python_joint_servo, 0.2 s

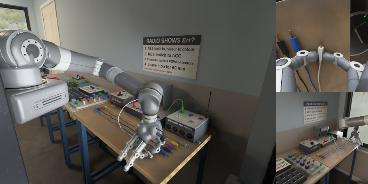R joints -3 102 -73 120 -40 -98 -50, 272 -371 864, 0 0 -100, -75 66 0, 9, tips 0 -21 158, 30 121 160, 0 12 160, -30 122 159. Torso joints 919. Base. Camera -263 -508 1323, 90 32 -29, 34 -94 1
arm.servo_j([-0.049, 1.785, -1.266, 2.099, -0.702, -1.712, -0.870])
arm.gripper.move(0.009)
arm.move_thumb(0.000, -0.021, 0.158)
arm.move_index(0.030, 0.121, 0.160)
arm.move_middle(0.000, 0.012, 0.160)
arm.move_ring(-0.030, 0.122, 0.159)
torso.move(0.919)
base.move(0.000, 0.000, 0.000)

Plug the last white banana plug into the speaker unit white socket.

arm.servo_j([-0.053, 1.781, -1.265, 2.129, -0.696, -1.722, -0.899])
arm.gripper.move(0.000)
arm.move_thumb(0.000, -0.017, 0.157)
arm.move_index(0.030, 0.113, 0.166)
arm.move_middle(0.000, 0.006, 0.158)
arm.move_ring(-0.030, 0.116, 0.164)
